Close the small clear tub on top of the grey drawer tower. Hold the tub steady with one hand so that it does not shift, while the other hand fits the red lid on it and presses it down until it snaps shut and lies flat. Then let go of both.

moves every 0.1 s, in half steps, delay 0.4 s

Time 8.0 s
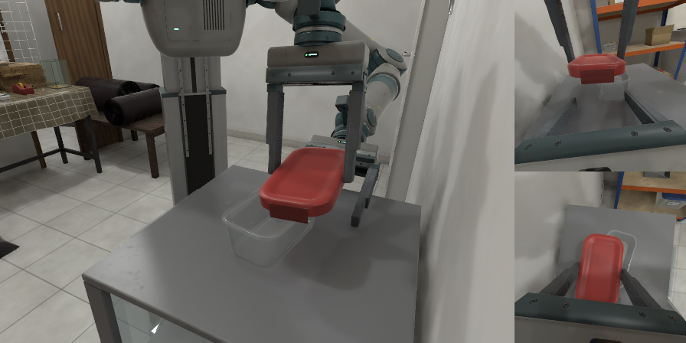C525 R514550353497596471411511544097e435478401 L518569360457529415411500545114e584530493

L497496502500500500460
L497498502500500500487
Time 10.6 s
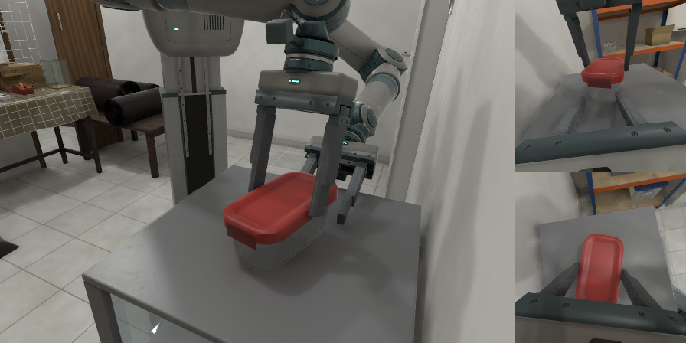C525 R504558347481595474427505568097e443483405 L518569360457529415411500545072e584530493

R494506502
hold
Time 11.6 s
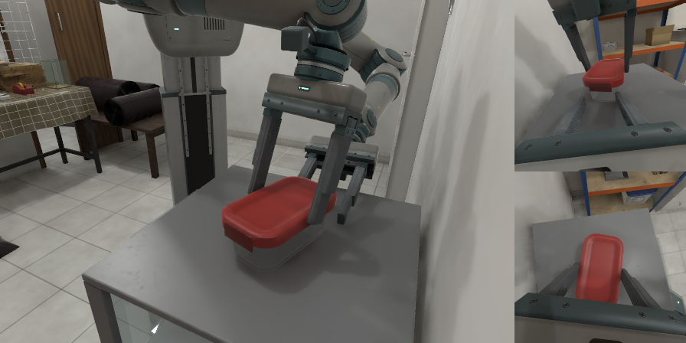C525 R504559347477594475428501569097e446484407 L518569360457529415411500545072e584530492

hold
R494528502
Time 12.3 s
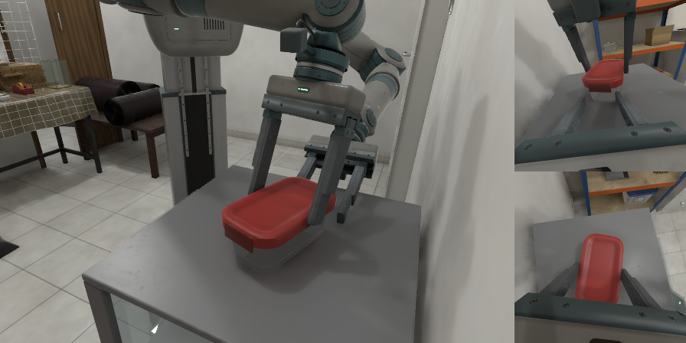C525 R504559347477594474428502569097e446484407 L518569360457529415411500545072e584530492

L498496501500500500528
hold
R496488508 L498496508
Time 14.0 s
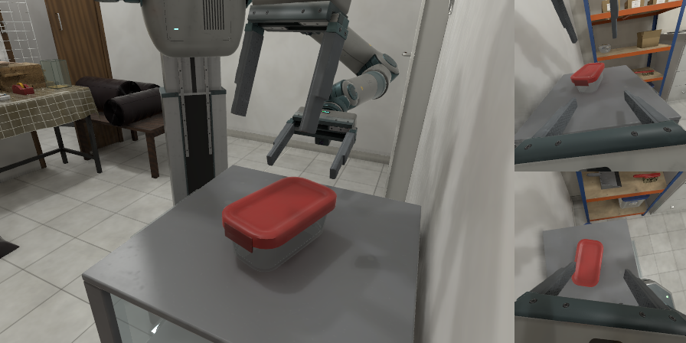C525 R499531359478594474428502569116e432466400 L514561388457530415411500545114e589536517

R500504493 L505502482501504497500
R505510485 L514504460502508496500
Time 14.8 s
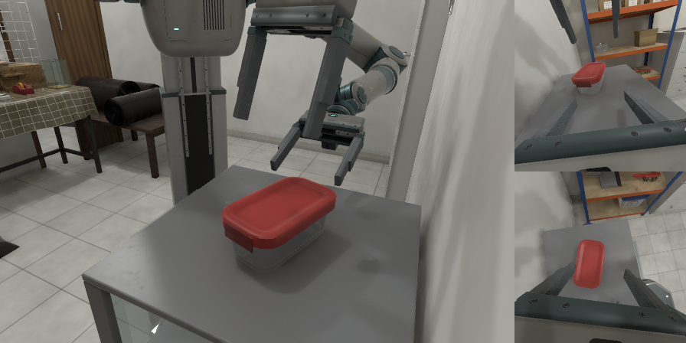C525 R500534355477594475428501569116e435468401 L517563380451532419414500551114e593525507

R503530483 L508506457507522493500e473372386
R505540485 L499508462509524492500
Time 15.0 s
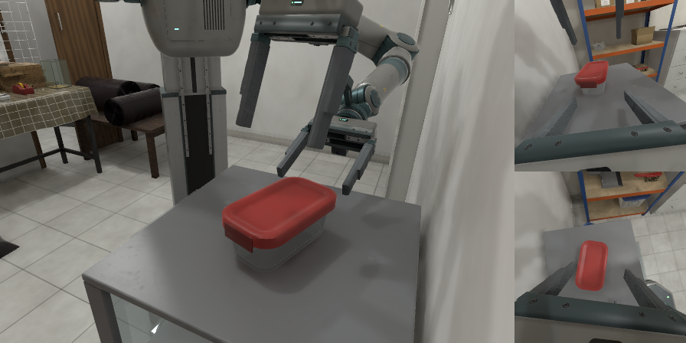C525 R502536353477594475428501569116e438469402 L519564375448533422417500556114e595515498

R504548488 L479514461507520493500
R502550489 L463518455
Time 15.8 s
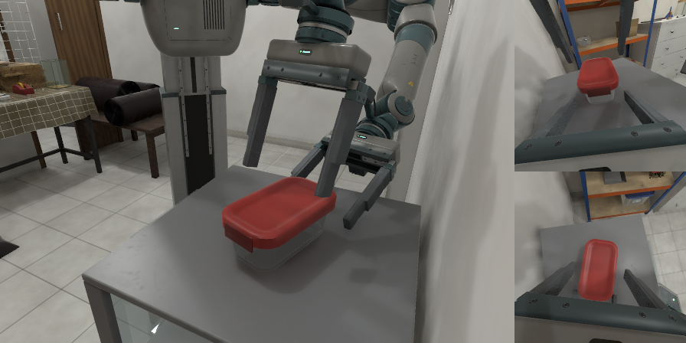C525 R504550347477594476428500569116e445478406 L515568358436540434428500570114e584492468

R497514502 L493498497
R497504502
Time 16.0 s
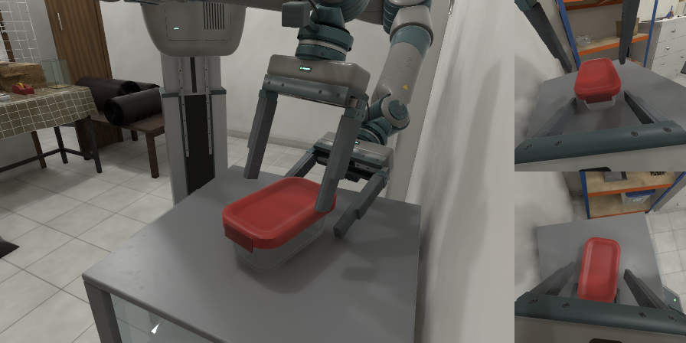C525 R504555347477594476428500569116e446481407 L512569355437540434428500569114e581493465

R498500504500500500500
R495498503500500500460 L497498502500500500460
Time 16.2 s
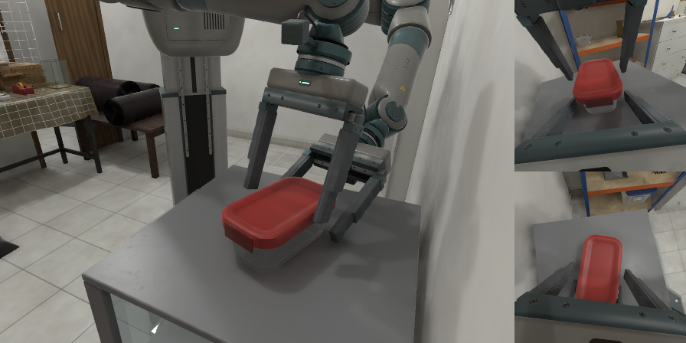C525 R504558347477594476428500569116e446483407 L510569354437540434428500569114e580493464

R495498503500500500460 L497498502500500500460
R495496503500500500460 L497498502500500500476
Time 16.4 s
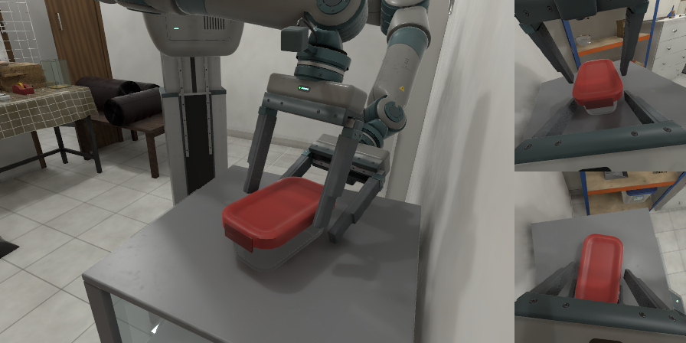C525 R504559347477594476428500569116e447483407 L510569354437540434428500569114e580493464

R495496503500500500490
R497496502500500500490
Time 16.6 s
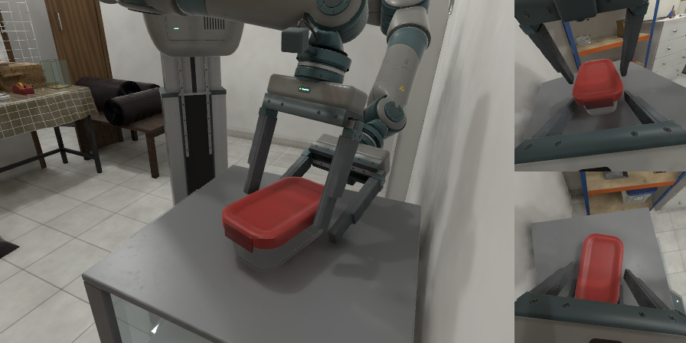C525 R504559347476594476428500569105e447483408 L510569354437540434428500569094e580493464

R497496502500500500490
hold
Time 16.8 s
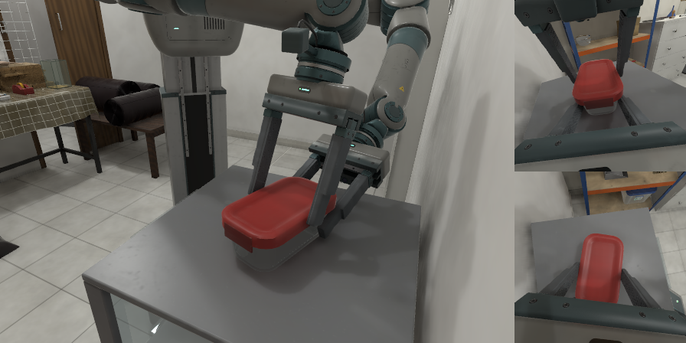C525 R504559347476594476428500569097e447483407 L510569354437540434428500569078e580493464

hold
hold
hold
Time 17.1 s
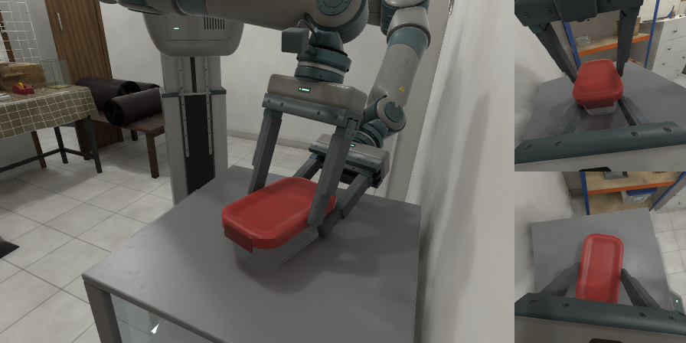C525 R504559347476594476428500569097e447483408 L510569354437540434428500569078e580493464

hold
hold
R493496504
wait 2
L498498501
hold
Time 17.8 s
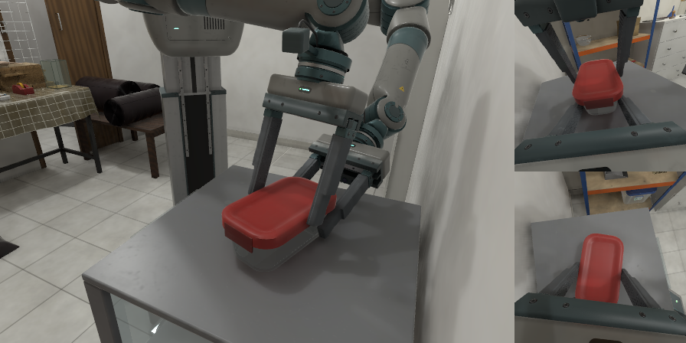C525 R504559347476594476428500569097e447483408 L510569354437540434428500569078e580493464

hold
R496488505
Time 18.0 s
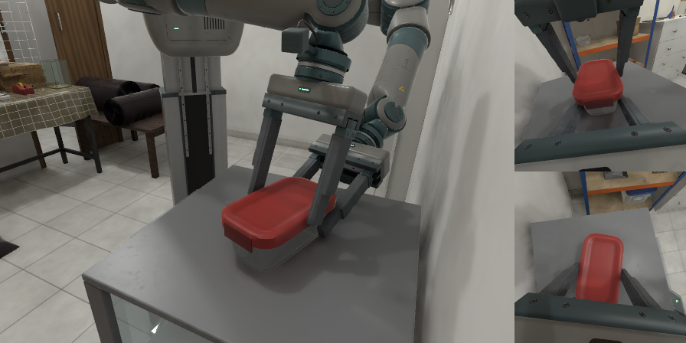C525 R504559347476594476428500569097e446483407 L510569354437540434428500569078e580493464

R496482505
R496474505
R495472503
R495470503
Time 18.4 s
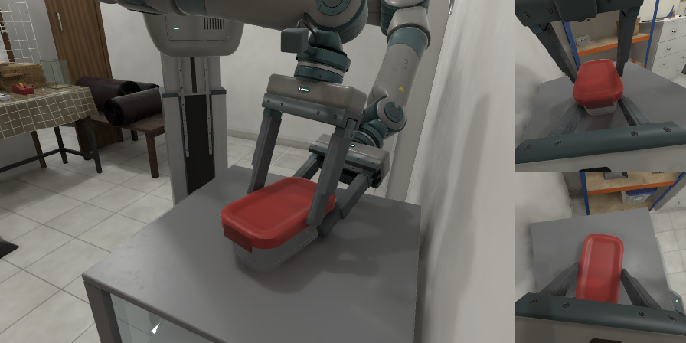C525 R504559347476594476428500570097e446483407 L510569354437540434428500569078e579493464

R497470502
R498478504
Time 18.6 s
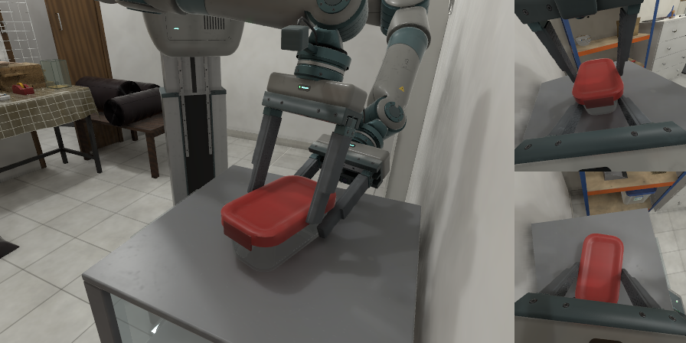C525 R504558347476594476428500569097e446482407 L510569354437540434428500569078e580493464

hold
hold
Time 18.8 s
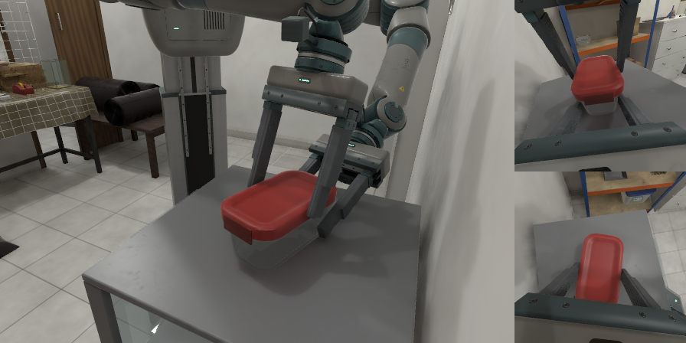C525 R504555347476594476428500569097e446481407 L510569354437540434428500569078e580493464

hold
hold
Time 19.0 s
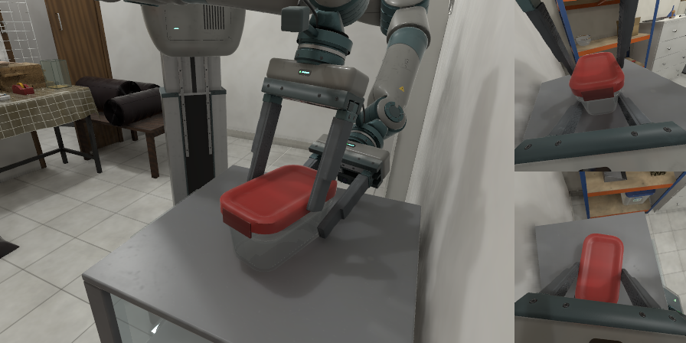C525 R504553347476594476428500569097e446479407 L510569354437540434428500569078e580493464

hold
R494502502497498492504
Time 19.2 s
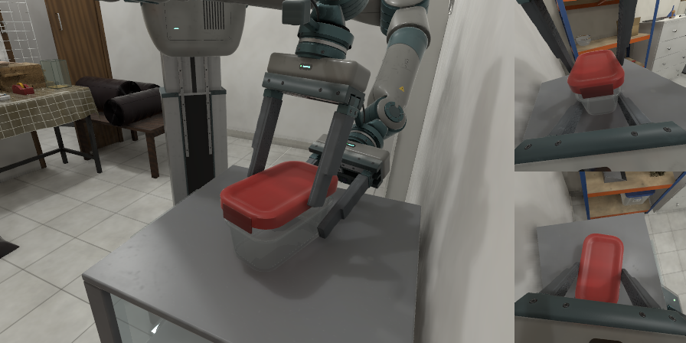C525 R504552348476594476428500569097e446479407 L510569354437540434428500569078e579493464

R491504501496498483500
R488506500496496479500
R487504502497498478500
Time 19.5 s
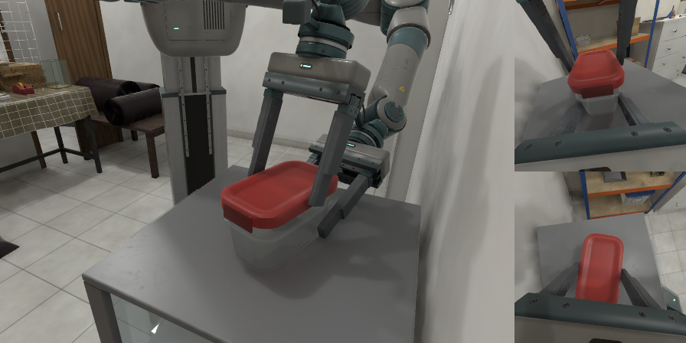C525 R504552348476594476428500569097e446479407 L510569354437540434428500569078e580493464

R491508504499498484500
R495512503
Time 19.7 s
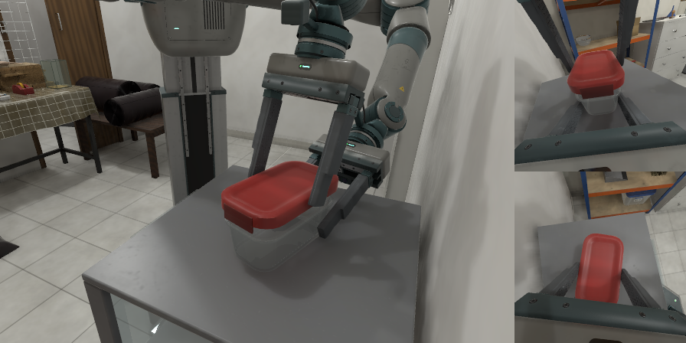C525 R504553348480594474428503569097e441479404 L510569354437540434428500569078e579493464

R499514503
R501512502
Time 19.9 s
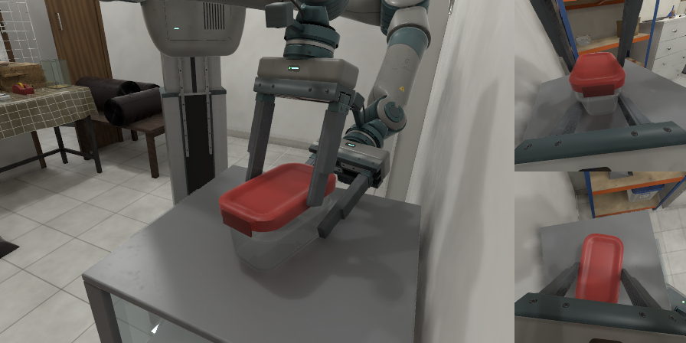C525 R503553347486595473427509568097e434479401 L510569354437540434428500569078e580493464

R505506504
R509502503499500503500
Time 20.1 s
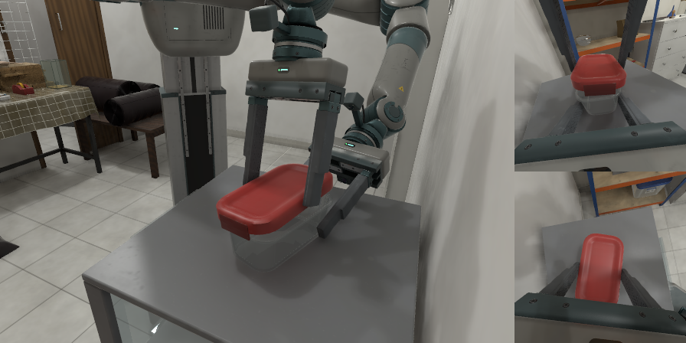C525 R502555347490596473427512568097e431480399 L510569354437540434428500569078e580493464

R508502502500500507500
R506506501500500514500
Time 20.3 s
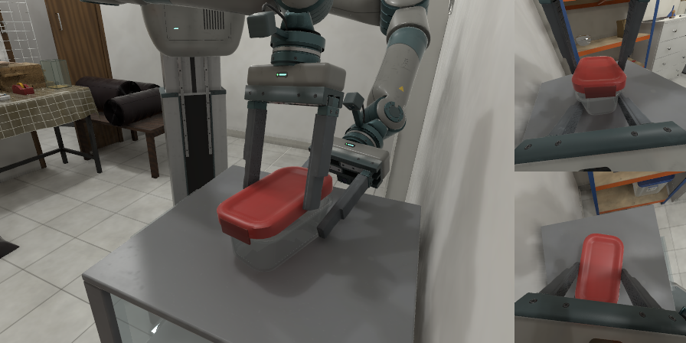C525 R503556347490596473427512568097e431481399 L510569354437540434428500569078e579493464

R504508502502500518500
R501508504505502518500
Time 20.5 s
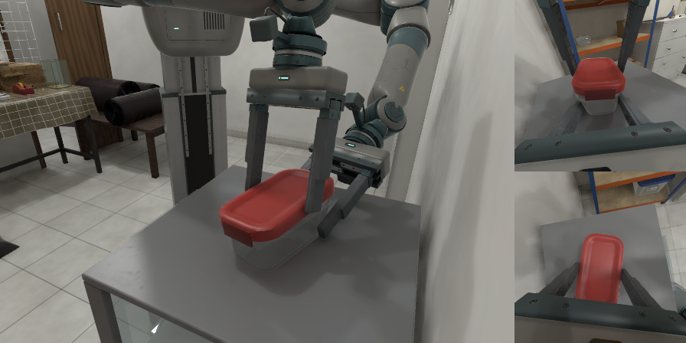C525 R503556347490596473427511568097e432481400 L510569354437540434428500569078e580493464

R498508504503502512500
R495508503502502506500
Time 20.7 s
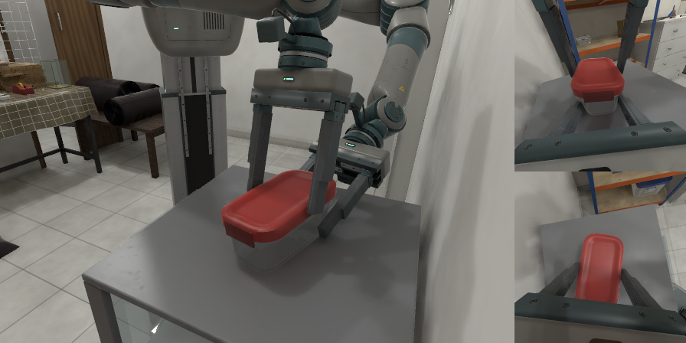C525 R504557347486595473427508568097e437481402 L510569354437540434427500569078e580493464

R492508503
R492506503
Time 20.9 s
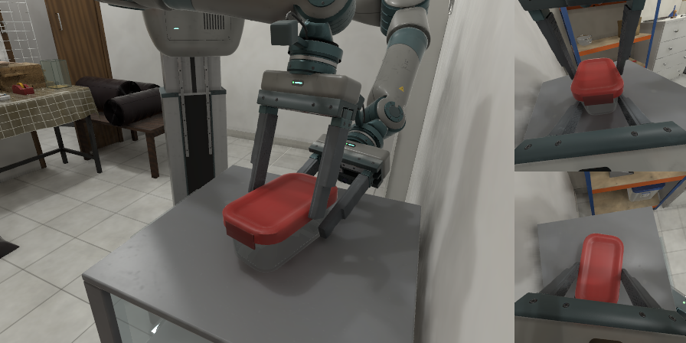C525 R504558347480595475427503569097e444482406 L511569354437540433427500569078e580493464

R492506503
hold
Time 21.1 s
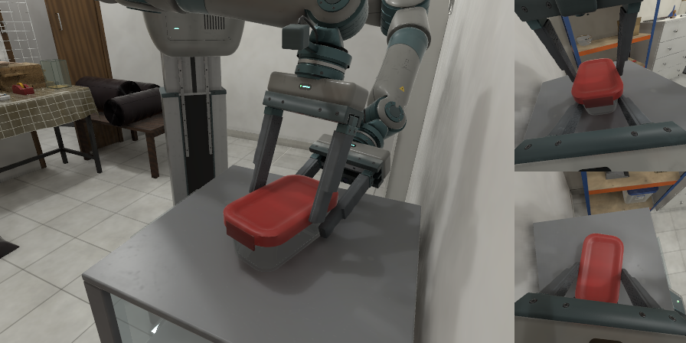C525 R504559347477594476428500569097e446483407 L511569354437540434428500569078e580493464

hold
R494508502500500500490
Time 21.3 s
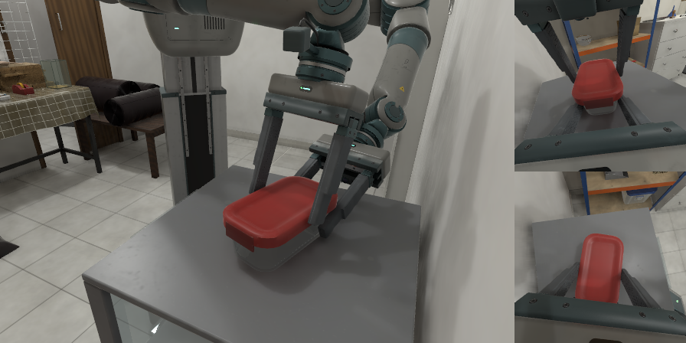C525 R504559347477594476428500569097e447483408 L510569354437540434428500569078e580493464

R494512502
R494518502
R495522503
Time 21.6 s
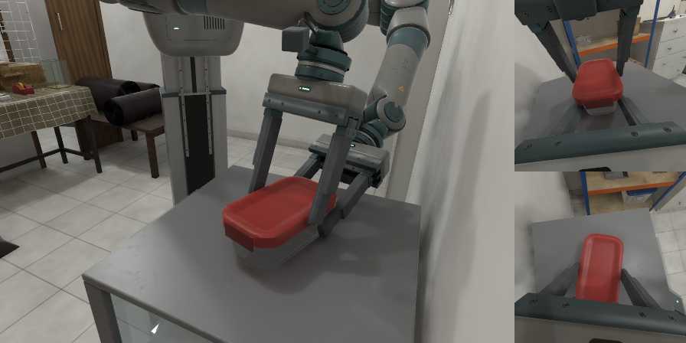C525 R504559347476594476428500569097e447483408 L510569354437540434428500569078e579493464

R495526503
R495528503
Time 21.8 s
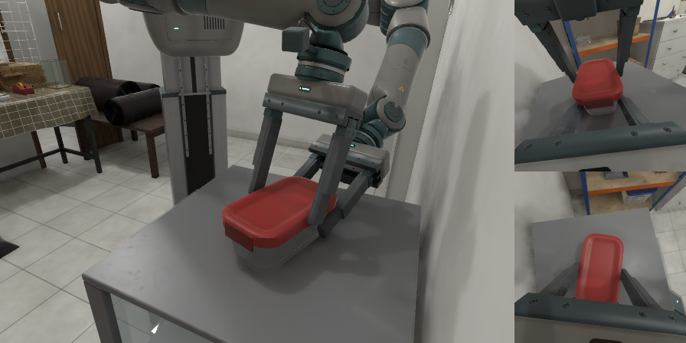C525 R504559347476594475428500569097e447483408 L510569354437540434428500569078e579493464

hold
R495528503
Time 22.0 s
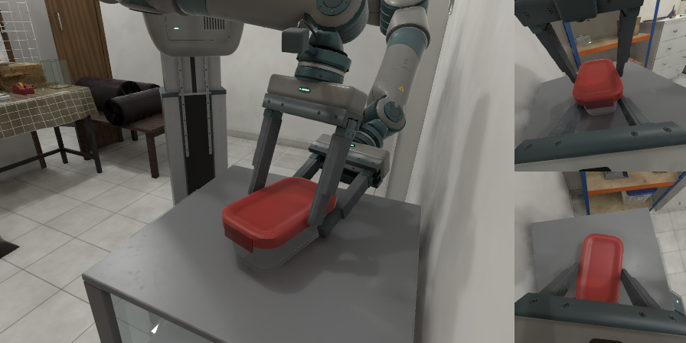C525 R504559347476594475428500569097e447484408 L510569354437540434428500569078e579493464

hold
hold
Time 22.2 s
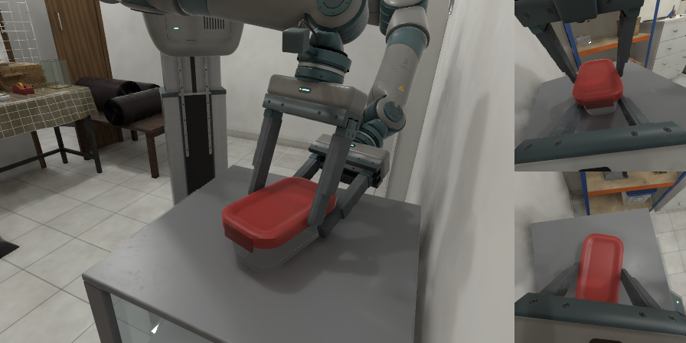C525 R504559347476594475428500569097e448484408 L510569354437540434428500569078e579493464

hold
R495514503
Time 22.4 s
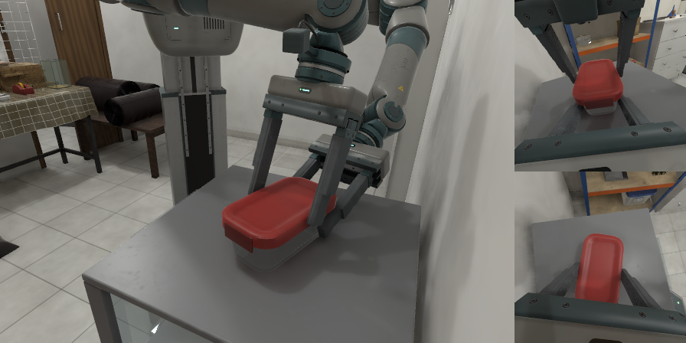C525 R504560347476594474428500569097e448484408 L510569354437540434428500569078e579493463

R495504503503500498519 L497498502500500500537
R495502503
hold
R495490503
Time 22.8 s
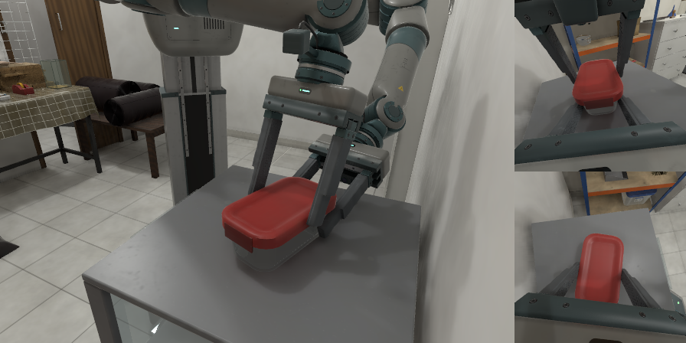C525 R504560347476594474428500569097e448484408 L510569354437540434428500569078e579493463

R496488505 L499494506
R496474505 L510496515
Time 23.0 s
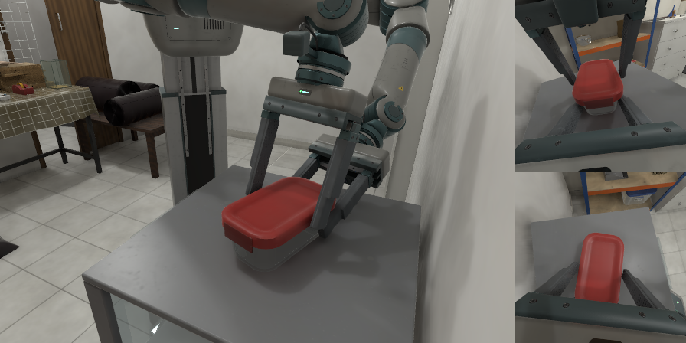C525 R504561347476594476428500569116e447484408 L510569354437541434428500569110e579493464

R494456506 L523494531
R491426515 L532490556
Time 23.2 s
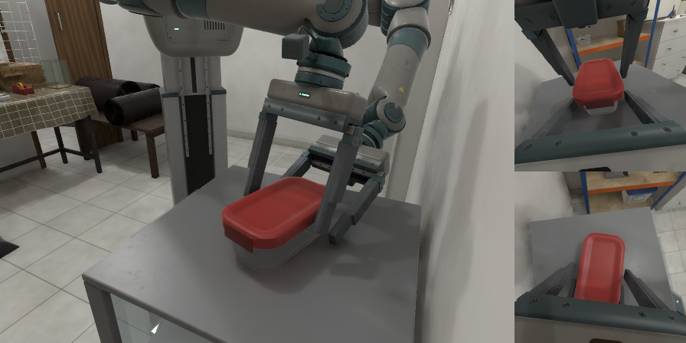C525 R504561347476594476428500569116e447484407 L510569354437540434428500569115e580493464

R486404526 L530482578
R481394541 L515474593
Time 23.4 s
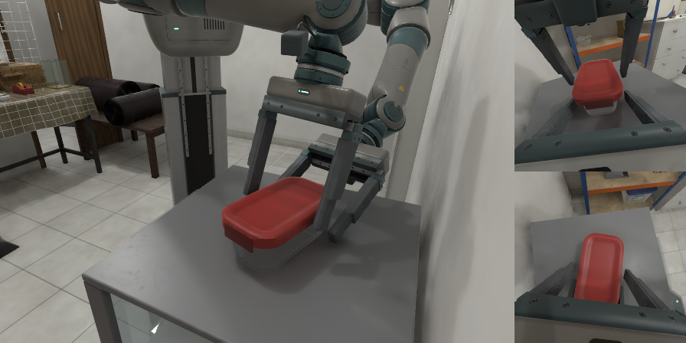C525 R504559347477594476428500569116e447483407 L511569355437540434428500569115e580493465

R477396549 L495468594
R476410551 L477468582
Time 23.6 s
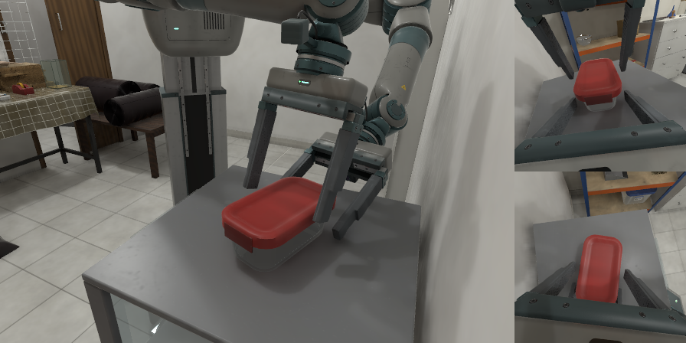C525 R504554348477594476428500569116e445480406 L514568358437540434427500569115e584492468

R477430546 L470472563500502500500
R484458530 L476482537
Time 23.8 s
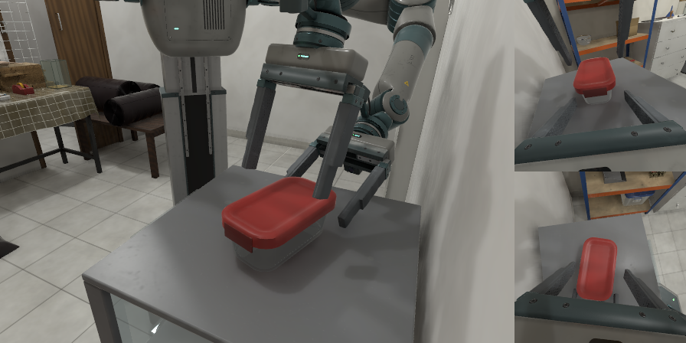C525 R503545351477594475428500569116e440474403 L516566366437541433427500569115e589492475

L485490517
R494494506
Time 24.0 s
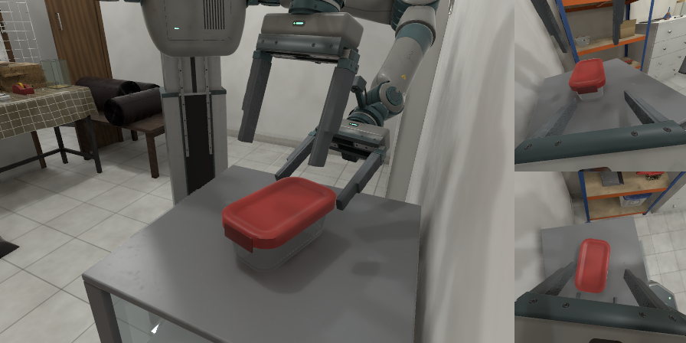C525 R501536355477594475428501569116e436469401 L515564374437541433427500569115e594492482

hold
hold
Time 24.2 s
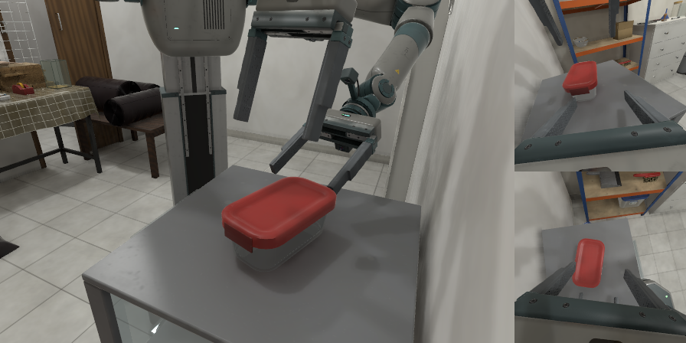C525 R499532358477594475428501569116e433466400 L512562378437541434428500569115e596493485

hold
L499486532
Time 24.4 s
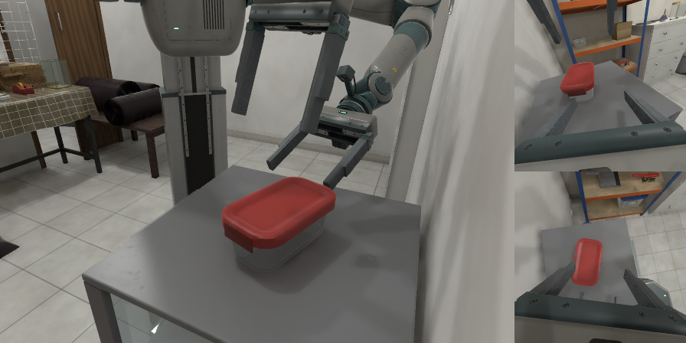C525 R499531359477594476428500569116e433466400 L512561378437541434428500569115e596493485

R497498502 L502476561
L504470579
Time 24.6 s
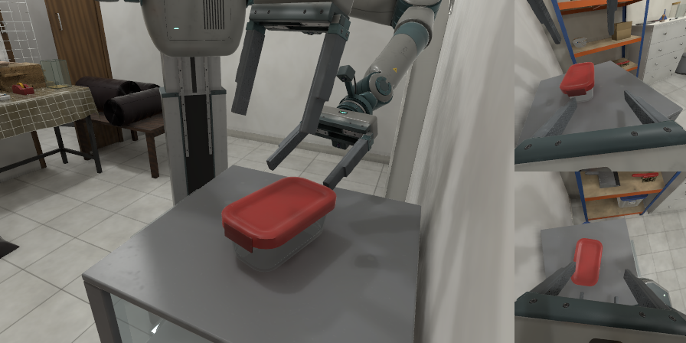C525 R499531359477594476428500569116e433466400 L512561378437541434428500569115e596493485

L502470575
L498478552
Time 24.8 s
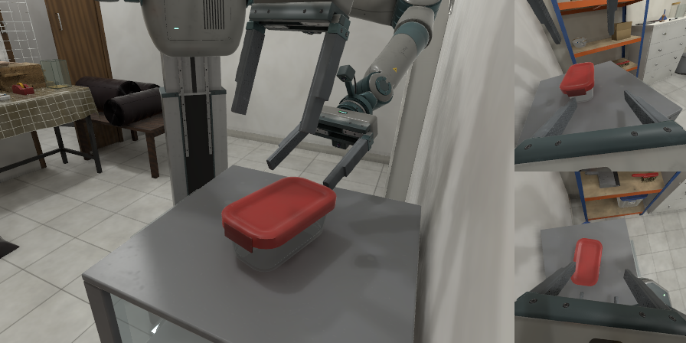C525 R499531359477594476428500569116e433466400 L512561379437541434428500569115e596493486

hold
L496496508
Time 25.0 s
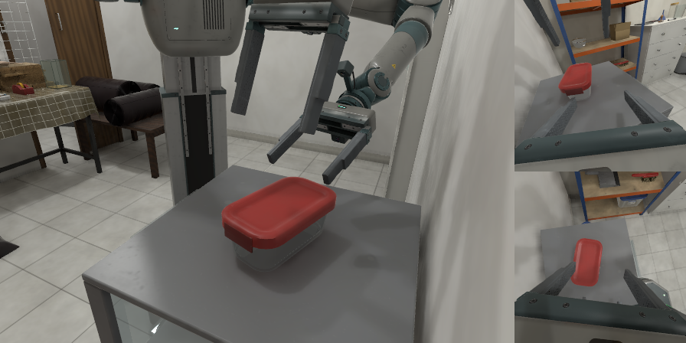C525 R499531359477594476428500569116e433466400 L513558386437541434428500569115e600492493

hold
hold
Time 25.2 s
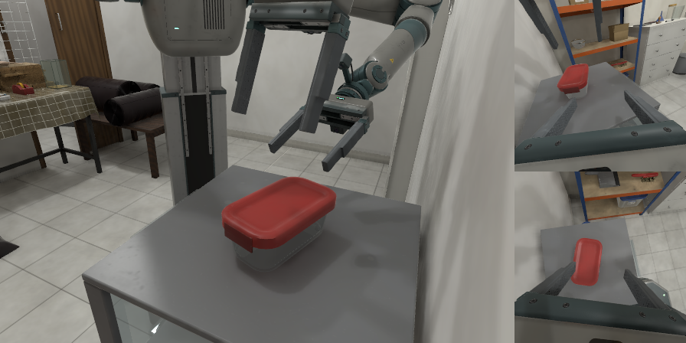C525 R499531359477594476428500569116e433466400 L513556392437541434428500569115e602492498

hold
hold
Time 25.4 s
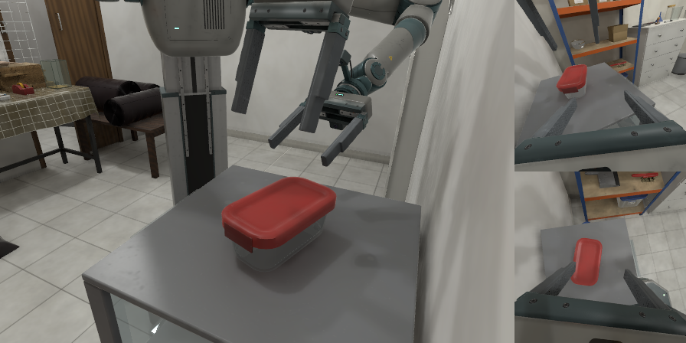C525 R499531359477594476428500569116e433466400 L513556392437541434428500569115e602492498

hold
hold
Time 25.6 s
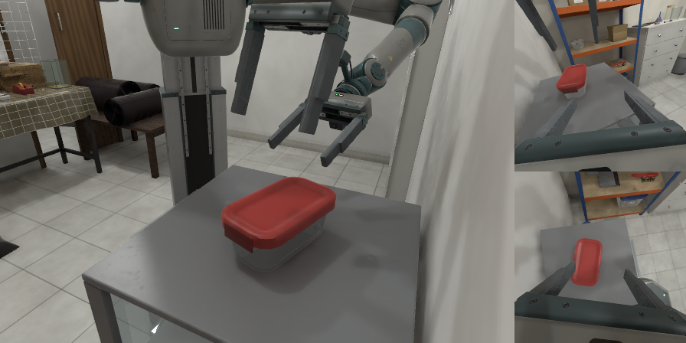C525 R499531359477594476428500569116e433466400 L513556392437541434428500569115e602492498

hold
hold
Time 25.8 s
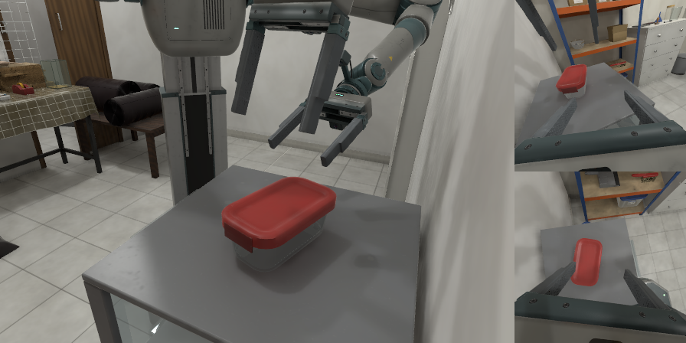C525 R499531359477594476428500569116e433466400 L513556392437541434428500569115e602492498

hold
hold
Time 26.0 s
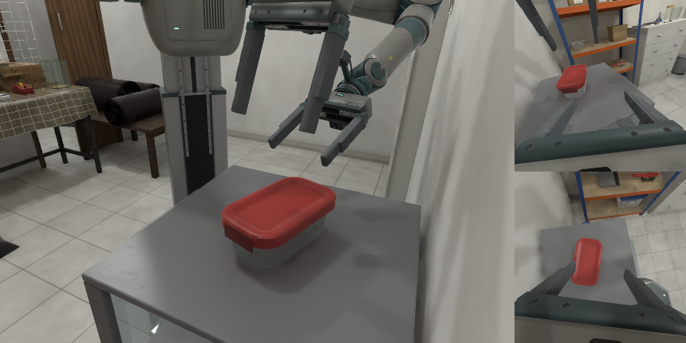C525 R499531359477594476428500569116e433466400 L513556392437541434428500569115e602492498

hold
hold
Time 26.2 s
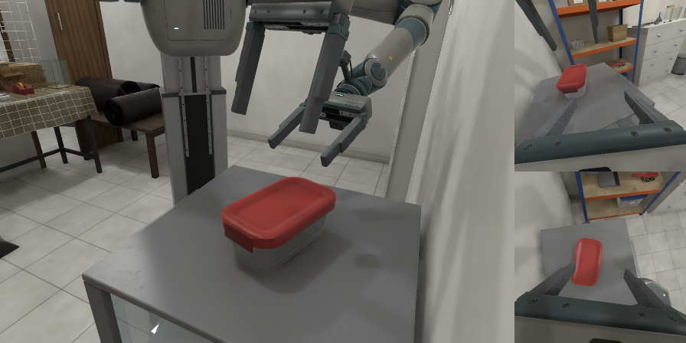C525 R499531359477594476428500569116e433466400 L513556392437541434428500569115e602492498

hold
hold
